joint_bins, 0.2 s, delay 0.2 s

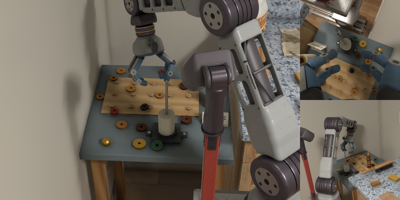R joints -42 28 88 7 88 -73, 659 351 173, -38 -17 -91, -40 92 0, 52, tips 19 -35 136, 18 32 132, -18 32 131, -18 -32 131. Torso joints 299. Camera -563 249 1118, 77 7 -64, 8 -100 -2

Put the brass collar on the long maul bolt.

119 128 135 125 119 119 92 128 129 130 128 125 127 128 125 127 128 131 127 128
